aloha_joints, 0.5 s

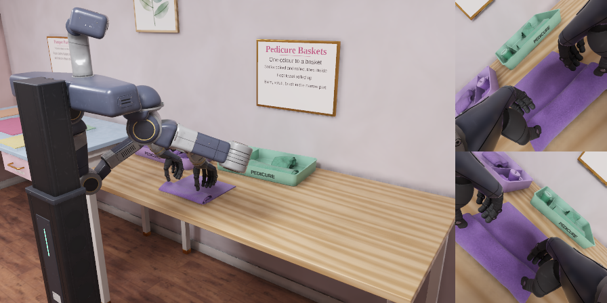R joints 43 66 -106 105 34 -64 68, 461 -89 61, -9 4 -100, 98 16 -8, 34, tips 15 22 124, 21 72 125, 4 71 125, -12 72 121, -28 74 109. L joints -11 12 -8 104 -1 -83 10, 462 72 61, -9 -3 -100, -98 18 8, 34, tips 15 -22 125, 21 -71 125, 4 -71 126, -12 -71 121, -28 -74 109. Torso joints 607. Base. Camera -721 -1155 751, 75 58 -32, 61 -79 -2
[-0.190, 0.208, -0.146, 1.807, -0.017, -1.449, 0.178, 0.35, 0.015, -0.022, 0.125, 0.021, -0.071, 0.125, 0.004, -0.071, 0.126, -0.012, -0.071, 0.121, -0.028, -0.074, 0.109, 0.748, 1.151, -1.854, 1.825, 0.590, -1.116, 1.180, 0.36, 0.015, 0.022, 0.124, 0.021, 0.072, 0.125, 0.004, 0.071, 0.125, -0.012, 0.072, 0.121, -0.028, 0.074, 0.109, 0.607, 0.000, 0.000, 0.000]

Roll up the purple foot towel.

[-0.209, 0.016, -0.173, 1.948, -0.125, -1.234, 0.206, 0.35, 0.015, -0.022, 0.125, 0.021, -0.071, 0.126, 0.004, -0.071, 0.126, -0.012, -0.071, 0.121, -0.028, -0.074, 0.109, 0.830, 1.084, -1.987, 1.966, 0.242, -1.144, 1.343, 0.35, 0.015, 0.022, 0.124, 0.021, 0.072, 0.125, 0.004, 0.071, 0.125, -0.012, 0.072, 0.121, -0.028, 0.073, 0.109, 0.608, 0.000, 0.000, 0.000]
